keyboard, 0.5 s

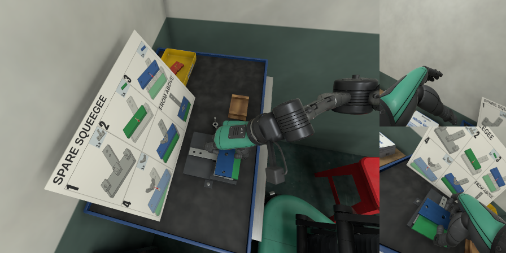R 59 525 194, 1 100 -1, -97 1 24, 25, tips 17 20 106, 17 74 107, 6 45 63, -10 43 56, -22 42 51. L -45 253 -206, -62 36 69, 77 42 48, 96, tips 15 12 123, 21 -106 124, 4 -106 125, -13 -107 122, -28 -104 102. Camera 591, -7 88 48, 100 8 0

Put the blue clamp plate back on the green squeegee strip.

R> d1 f8 w6 x15
